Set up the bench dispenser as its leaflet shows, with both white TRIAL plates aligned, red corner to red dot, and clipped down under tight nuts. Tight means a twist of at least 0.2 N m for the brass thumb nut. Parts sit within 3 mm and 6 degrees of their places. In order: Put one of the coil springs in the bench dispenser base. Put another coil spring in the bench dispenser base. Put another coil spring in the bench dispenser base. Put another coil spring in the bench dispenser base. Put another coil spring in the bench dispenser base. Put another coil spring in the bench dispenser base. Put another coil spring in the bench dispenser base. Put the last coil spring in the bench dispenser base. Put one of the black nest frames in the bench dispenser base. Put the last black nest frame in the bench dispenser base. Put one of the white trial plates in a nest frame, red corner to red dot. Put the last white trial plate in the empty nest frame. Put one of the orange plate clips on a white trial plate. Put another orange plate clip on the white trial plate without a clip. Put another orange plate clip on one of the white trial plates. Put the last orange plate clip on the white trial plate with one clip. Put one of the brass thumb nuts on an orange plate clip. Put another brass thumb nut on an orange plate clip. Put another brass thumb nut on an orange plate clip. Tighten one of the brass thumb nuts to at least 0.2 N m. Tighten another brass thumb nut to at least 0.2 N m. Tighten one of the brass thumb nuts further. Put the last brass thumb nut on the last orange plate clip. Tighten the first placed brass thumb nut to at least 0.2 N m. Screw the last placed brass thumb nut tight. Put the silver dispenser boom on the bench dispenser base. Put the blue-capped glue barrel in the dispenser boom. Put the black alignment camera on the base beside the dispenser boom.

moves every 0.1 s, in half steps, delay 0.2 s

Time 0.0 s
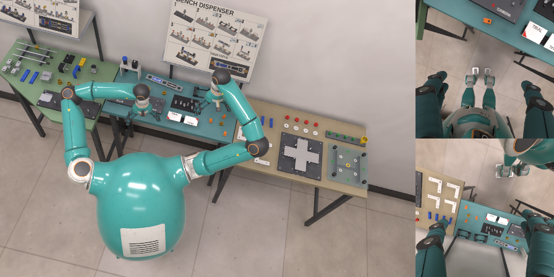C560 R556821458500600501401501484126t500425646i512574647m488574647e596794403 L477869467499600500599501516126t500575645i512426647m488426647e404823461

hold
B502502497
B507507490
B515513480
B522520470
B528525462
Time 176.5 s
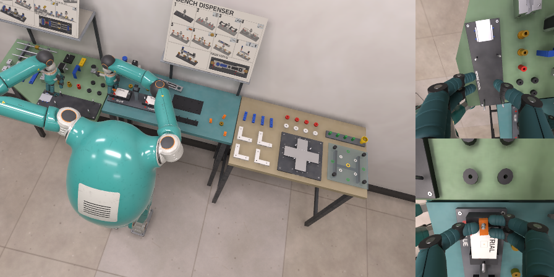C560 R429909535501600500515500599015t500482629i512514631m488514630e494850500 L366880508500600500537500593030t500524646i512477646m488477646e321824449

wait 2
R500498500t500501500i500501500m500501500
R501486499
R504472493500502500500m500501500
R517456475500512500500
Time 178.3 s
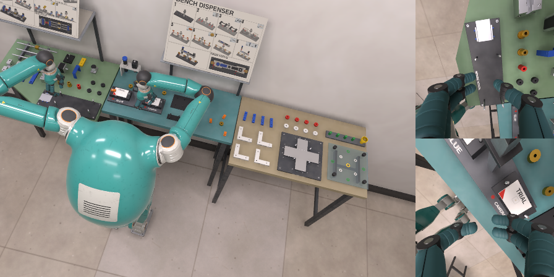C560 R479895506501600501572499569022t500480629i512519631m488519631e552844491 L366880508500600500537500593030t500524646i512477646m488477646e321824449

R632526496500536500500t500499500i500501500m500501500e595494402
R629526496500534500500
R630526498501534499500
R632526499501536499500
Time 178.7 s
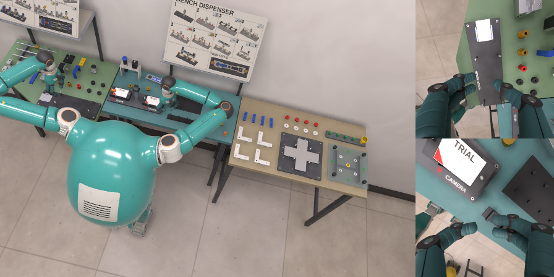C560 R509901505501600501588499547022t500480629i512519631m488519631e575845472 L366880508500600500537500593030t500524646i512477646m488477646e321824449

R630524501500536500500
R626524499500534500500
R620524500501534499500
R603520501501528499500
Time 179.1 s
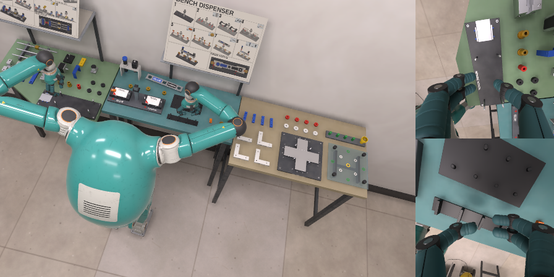C560 R538906504501600501598499521024t500479629i512520631m488520631e588842449 L366880508500600500537500593030t500524646i512477646m488477646e321824449

R584516499501522499500
R557512499500516497500
R535508499500510500500
R521504500500506500500
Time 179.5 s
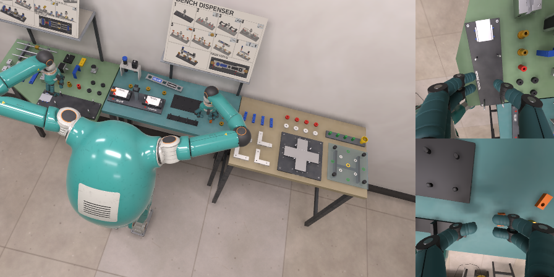C560 R561911504501600501600499500024t500479629i512520631m488520631e591839436 L366880508500600500537500593030t500524646i512477646m488477646e321824449

R510502501
R503500500
R500500500
R500500500
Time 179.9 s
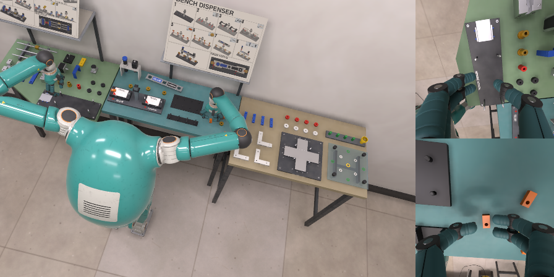C560 R567912504501600501600499494024t500479629i512520631m488520631e592839435 L366880508500600500537500593030t500524646i512477646m488477646e321824449

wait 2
R503506497500502500500
R504514496
R504520496
R503522497e500498500
R501520499
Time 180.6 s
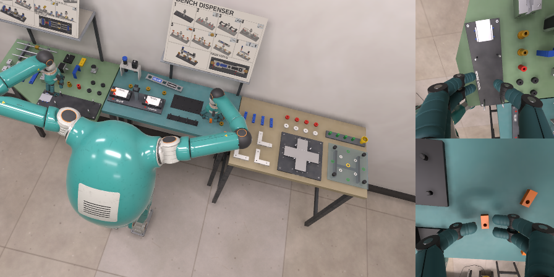C560 R568914503501600501600499494024t500479629i512520631m488520631e592839434 L366880508500600500537500593030t500524646i512477646m488477646e321824449

R499514501t500505500i500495500m500496500
Rm500495500
Ri500495500m500495500
Rt500503500i500495500m500495500
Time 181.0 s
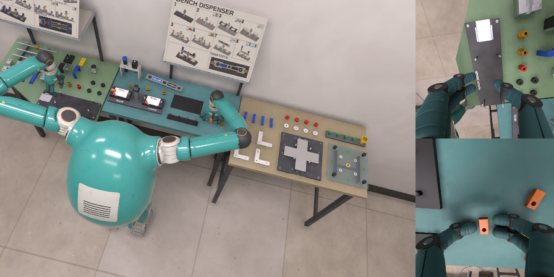C560 R568917503502600501600498494022t500480629i512519630m488519630e592839435 L366880508500600500537500593030t500524646i512477646m488477646e321824449

Ri500495500m500495500
Rt500502500i500495500
Rt500499500i500500499m500501500
Rt500500499i500500499m500500499
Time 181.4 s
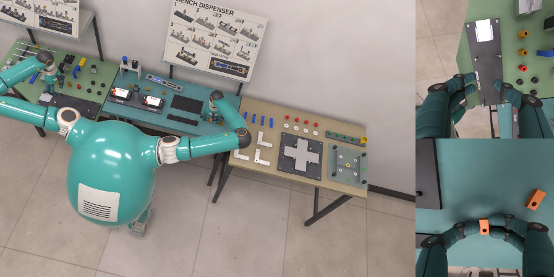C560 R568917503502600501600498494011t500484629i512513630m488513630e592839435 L366880508500600500537500593030t500524646i512477646m488477646e321824449

hold
R499490499t500502500i500498500m500498500
R493476502500496500500
R469468508501482499500
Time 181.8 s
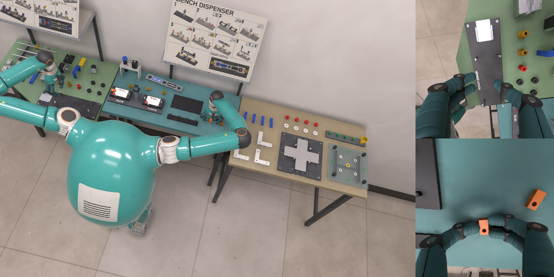C560 R568917503502600501600498494012t500484628i512513630m488513630e592839435 L366880508500600500537500593030t500524646i512477646m488477646e321824449

R440468514500466500500t500502499
R409468521499448499500
R390470528499436499500
R380474530500432500500e473518585
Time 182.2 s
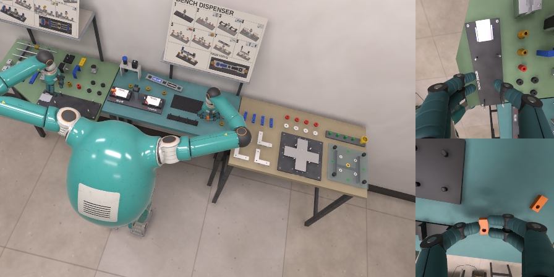C560 R561911504502600501600498507011t500484629i512512630m488513630e591839437 L366880508500600500537500593030t500524646i512477646m488477646e321824449

R377478530500430500500e462518594
R377478530500430500500e451516598
R377480530499430501500e439514599
R380478533501432501500
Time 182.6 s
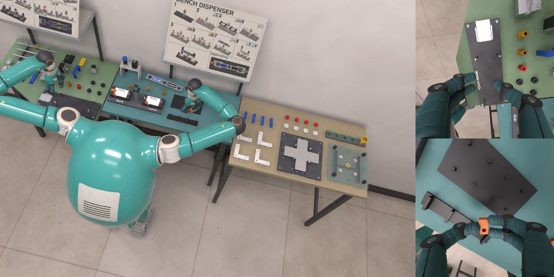C560 R535905511502600502583497555011t500484629i512512631m488513630e585844456 L366880508500600500537500593030t500524646i512477646m488477646e321823449

R388488527500434500500
R407492524500444500500
R425500519501456501500
R448504513501470501500
